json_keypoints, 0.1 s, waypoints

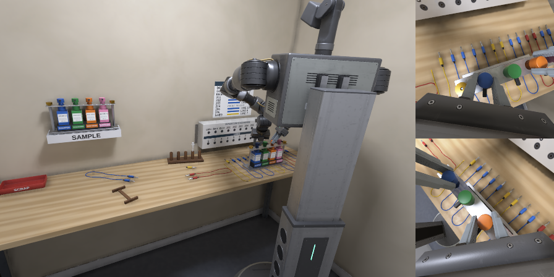R 571 -69 976, 6 50 -86, 99 -12 0, 31. L 518 54 975, 49 -6 -87, -12 -99 0, 31. Base. Camera -844 520 1477, 94 -9 -33, -8 -100 5
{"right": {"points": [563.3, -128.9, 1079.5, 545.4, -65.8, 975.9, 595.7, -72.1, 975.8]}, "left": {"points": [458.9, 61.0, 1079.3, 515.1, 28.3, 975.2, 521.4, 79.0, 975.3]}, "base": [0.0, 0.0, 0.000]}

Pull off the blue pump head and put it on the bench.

{"right": {"points": [562.0, -131.1, 1078.8, 560.1, -70.0, 975.1, 580.2, -72.7, 975.1]}, "left": {"points": [458.5, 59.2, 1083.6, 516.5, 41.9, 979.5, 519.0, 62.1, 979.5]}, "base": [-0.3, 0.0, -0.001]}
